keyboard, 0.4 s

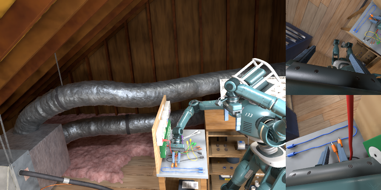R 123 1003 1436, -18 81 -55, -95 0 31, 26. L 399 590 1133, 0 100 0, -14 0 99, 110. Base. Camera 1038, -4 32 95, 99 11 0

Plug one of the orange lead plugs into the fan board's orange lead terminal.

R> f10
